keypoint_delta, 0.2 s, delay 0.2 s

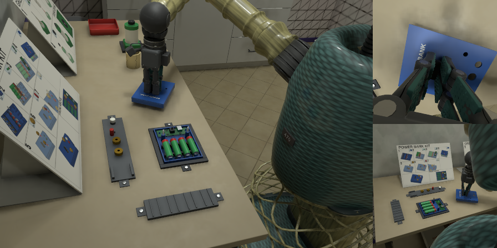R -59 557 884, 0 100 -1, 24 1 97, 11. Camera 609, 6 62 78, 100 -9 0

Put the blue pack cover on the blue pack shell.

R531473422506499510494499489
